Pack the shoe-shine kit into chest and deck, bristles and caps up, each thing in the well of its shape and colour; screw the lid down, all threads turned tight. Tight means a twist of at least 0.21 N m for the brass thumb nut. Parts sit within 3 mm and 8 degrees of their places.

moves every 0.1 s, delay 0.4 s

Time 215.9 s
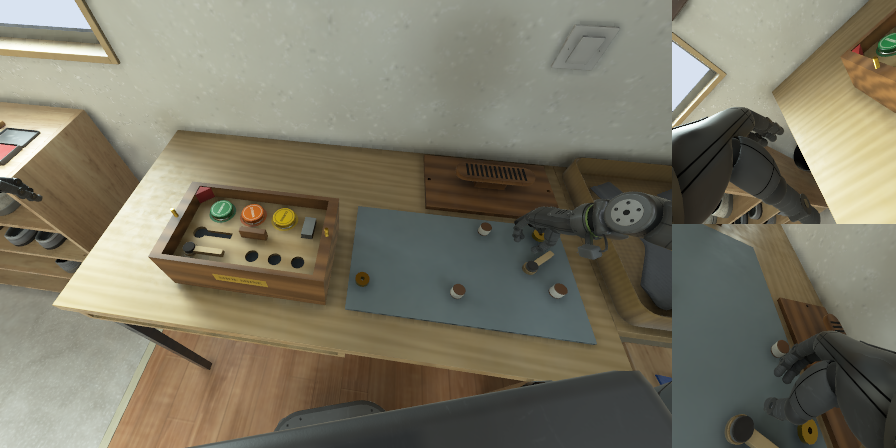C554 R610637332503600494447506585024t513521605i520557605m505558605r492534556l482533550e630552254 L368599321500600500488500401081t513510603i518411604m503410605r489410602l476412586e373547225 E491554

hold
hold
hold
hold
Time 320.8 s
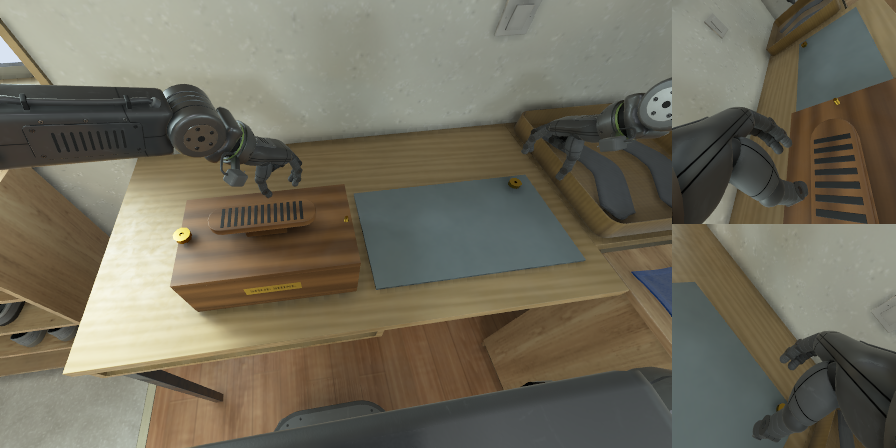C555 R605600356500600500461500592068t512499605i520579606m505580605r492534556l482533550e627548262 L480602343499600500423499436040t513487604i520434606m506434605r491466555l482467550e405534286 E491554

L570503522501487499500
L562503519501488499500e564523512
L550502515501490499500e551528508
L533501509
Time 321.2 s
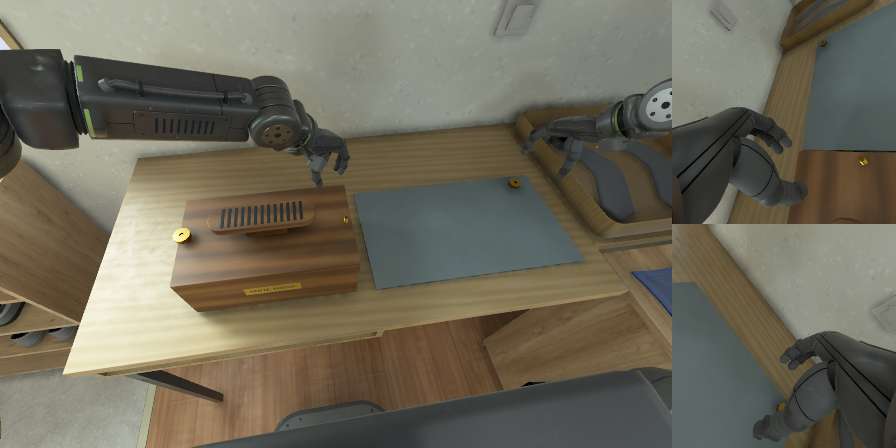C555 R605600355500600500461500592068t512499605i520579606m505580605r492534556l482533550e627548261 L503602350499600499433499425040t513487604i520434606m506434605r491466555l482467550e426533296 E491554

hold
L506500501
L501500500501499500500
hold
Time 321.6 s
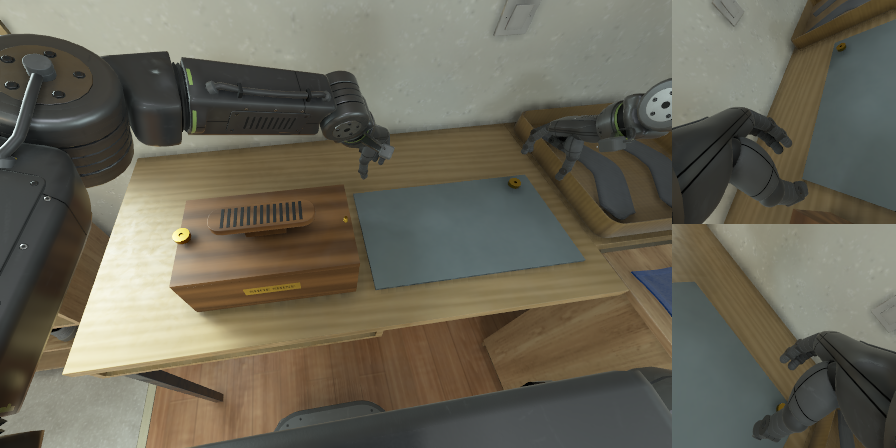C555 R604600355499600500461500592068t512499605i520579606m505580605r492534556l482533550e627548261 L524603357500600499444499417040t513487604i520434606m506434605r491466555l482467550e449540301 E491554

hold
hold
B500498500
B501492500
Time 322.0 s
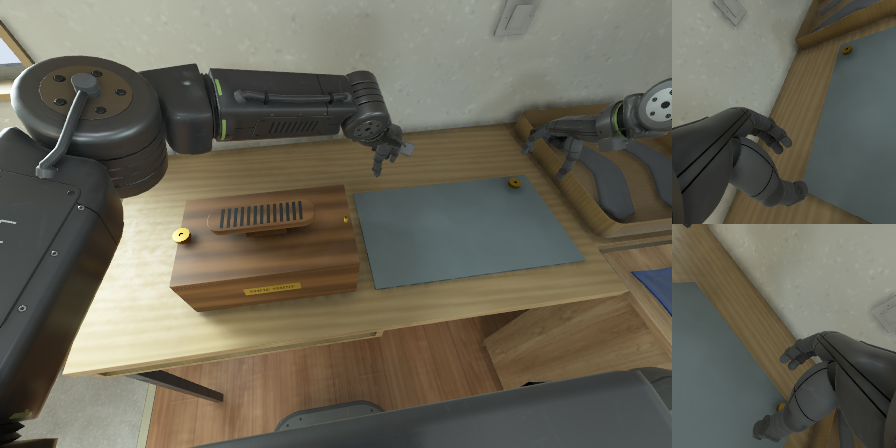C555 R604600355500600500461500592068t512499605i520579606m505580605r492534556l482533550e627548261 L527604358500600500446500416040t513487604i520434606m506434605r491466555l482467550e451541301 E491554

B503485500
B504477500
B505471500
B505464500
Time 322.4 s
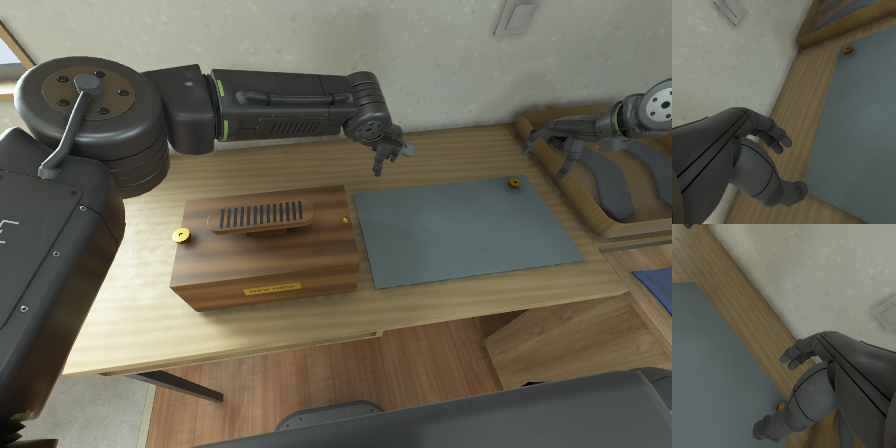C555 R605600355500600500461500592068t512499605i520579606m505580605r492534556l482533550e627548261 L527604358500600500446500416040t513487604i520434606m506434605r491466555l482467550e451541301 E491554

B506458500
B507452500
B508448500
B509445499
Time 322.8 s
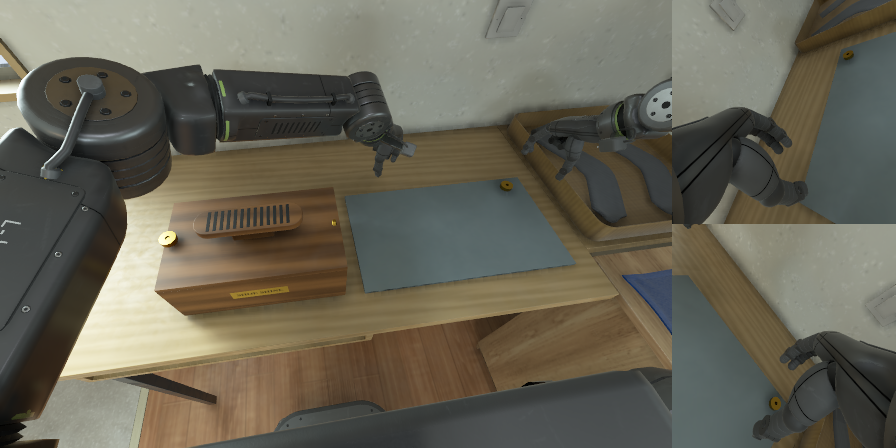C554 R605600356500600500461500592068t512499605i520579606m505580605r492534556l482533550e628548262 L528604358500600500446500416040t513487604i520434606m506434605r491466555l482467550e452541301 E491554

B509442499
B510440500
B510439500
B510439500
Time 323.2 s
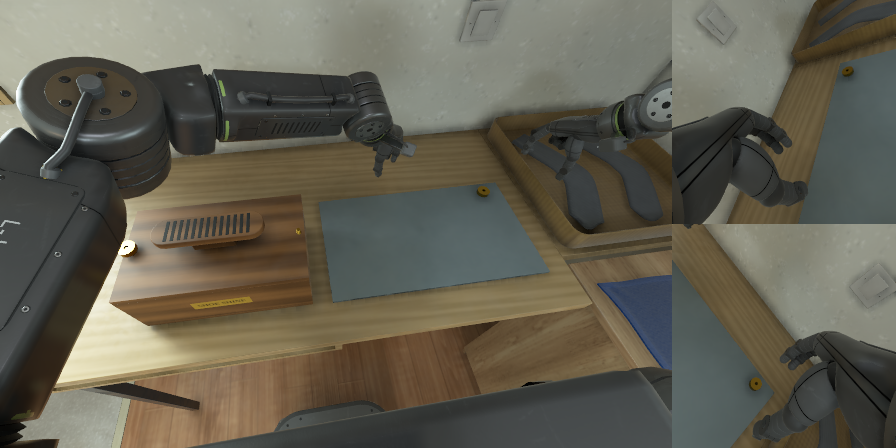C554 R605600356500600500461500592068t512499605i520579606m505580605r492534556l482533550e627548262 L528604358500600500446500416040t513487604i520434606m506434605r491466555l482467550e452541301 E491554

B509439499
B509441500
B509444500
B508448500
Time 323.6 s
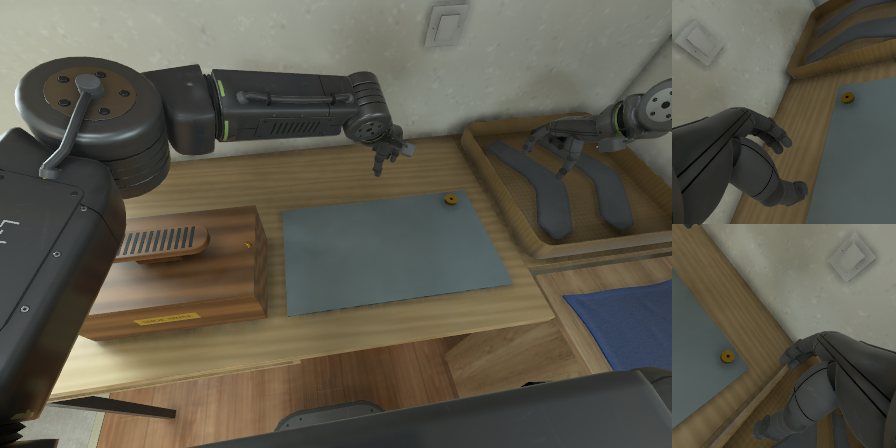C555 R605600355499600500461500592068t512499605i520579606m505580605r492534556l482533550e627548261 L527604358500600500446500416040t513487604i520434606m506434605r491466555l482467550e451541301 E491554

B507452499
B507457499
B506463500
L498499498 B505469500
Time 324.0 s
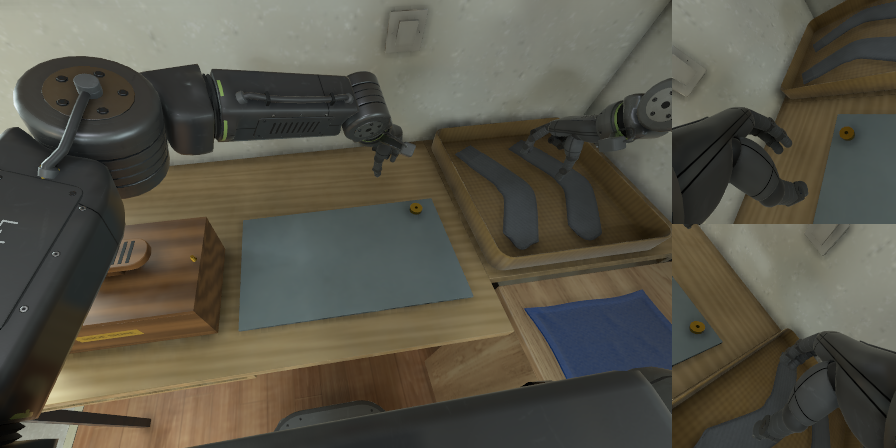C555 R604600355499600500461500592068t512499605i520579606m505580605r492534556l482533550e629548262 L527604358500600500446500416040t513487604i520434606m506434605r491466555l482467550e453541301 E491554

B503476500
B503484500
B501491500
hold
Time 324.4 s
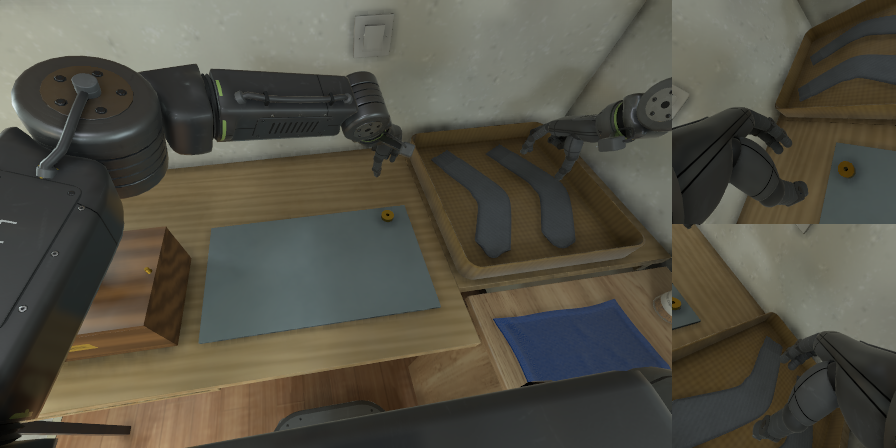C555 R604600355499600500461500592068t512499605i520579606m505580605r492534556l482533550e627548262 L527604358500600500446500416040t513487604i520434606m506434605r491466555l482467550e451541301 E491554

hold
hold
hold
hold
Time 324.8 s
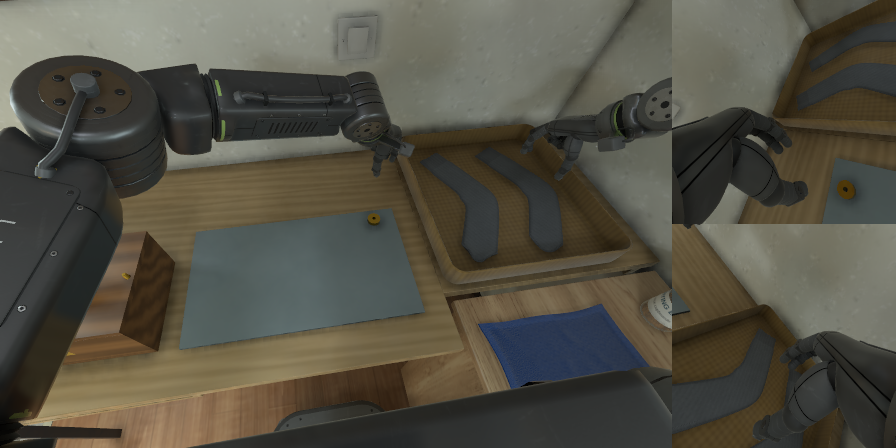C555 R604600355499600500461500592068t512499605i520579606m505580605r492534556l482533550e626548261 L526604358500600500446500416040t513487604i520434606m506434605r491466555l482467550e450541300 E491554

E502500
E518500
E546500
E573500
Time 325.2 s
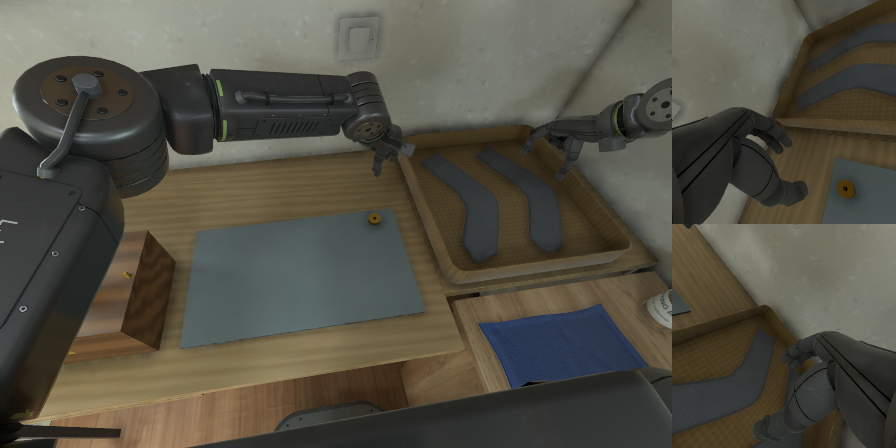C554 R605600355500600500460500592068t512499605i520579606m505580605r492534556l482533550e627548262 L527604358500600500446500416040t513487604i520434606m506434605r491466555l482467550e451541301 E491554

E586500
E574500
hold
hold
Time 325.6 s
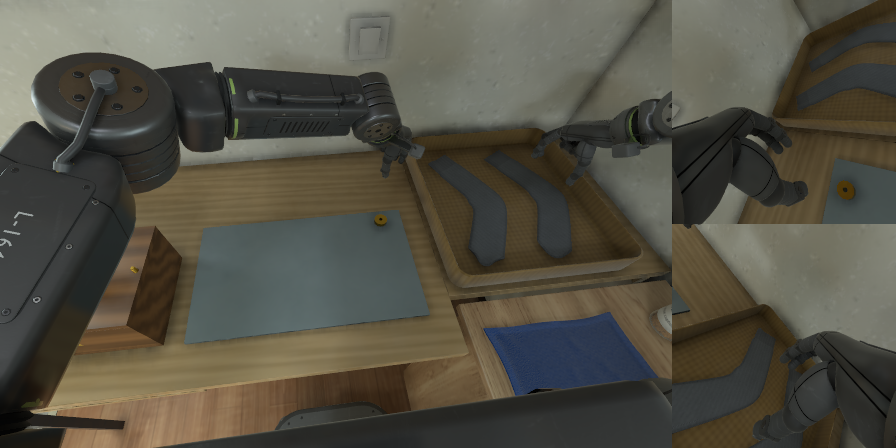C555 R612600349499600500466500594068t512499605i520579606m505580605r492534556l482533550e628548254 L535604356500600500441500419040t513487604i520434606m506434605r491466555l482467550e455541304 E495554

hold
L498499499
hold
hold
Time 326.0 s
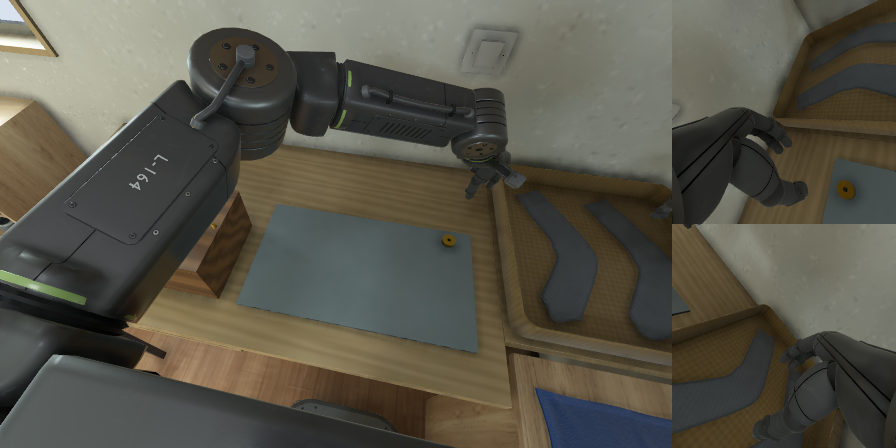C554 R644600310500600500496500600068t512499605i520579606m505580605r492534556l482533550e631548214 L573604340500600500419500441040t513487604i520434606m506434605r491466555l482467550e481541314 E513554

hold
L498510499e502514501
L498523499e501525501
Re500501502 L498540499e501544501
L498553499e501557498
L499560499e502567493
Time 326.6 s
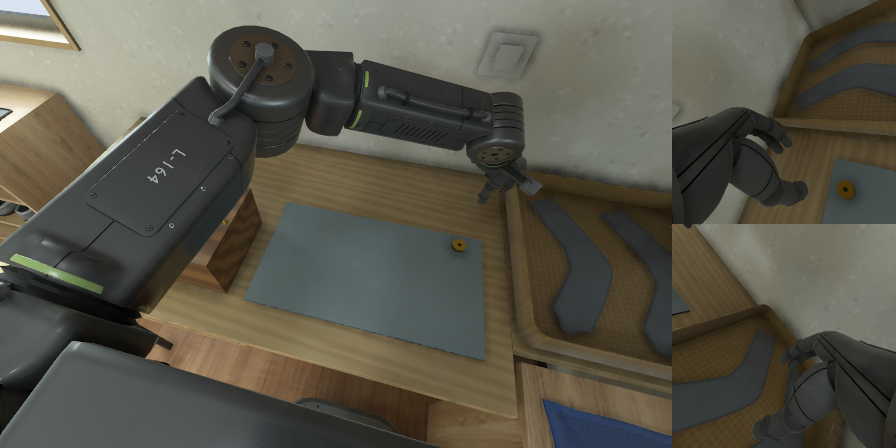C554 R646600306500600500499500600068t512499605i520579606m505580605r492534556l482533550e630548211 L575604338500600500418500443040t513487604i520434606m506434605r491466555l482467550e483541315 E514554

L498564499e503569488
L498564499e504567482
L497560499e506559480
L498551498e506548479
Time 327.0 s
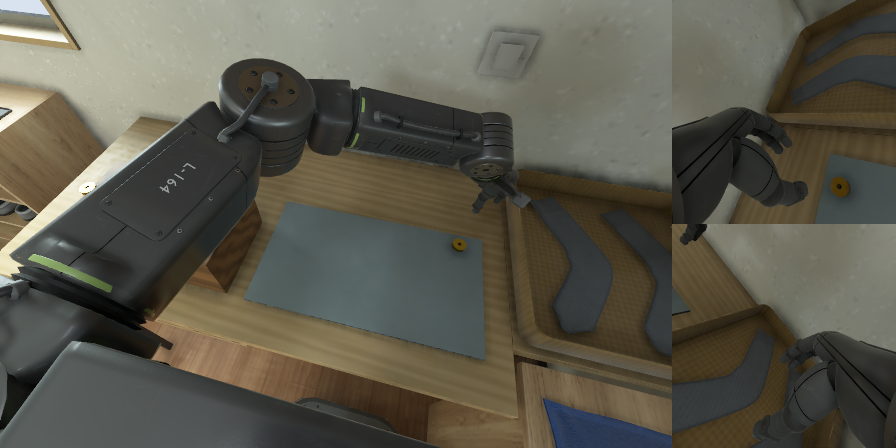C554 R646600306500600500499500600068t512499605i520579606m505580605r492534556l482533550e630547211 L575615338500600500418500443040t513487604i520434606m506434605r491466555l482467550e483556315 E514554

L498539498
L498525498
hold
hold
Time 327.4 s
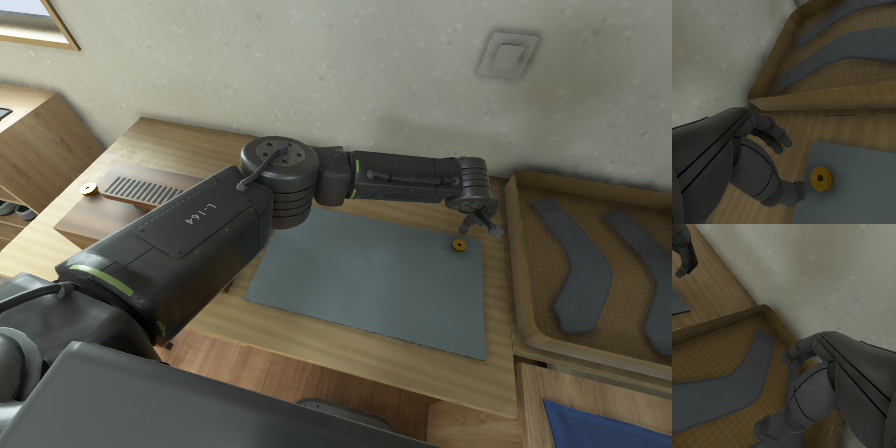C554 R646600306500600500499500600068t512499605i520579606m505580605r492534556l482533550e630548211 L575635338500600500418499443040t513487604i520434606m506434605r491466555l482467550e484575310 E514554

hold
hold
hold
hold
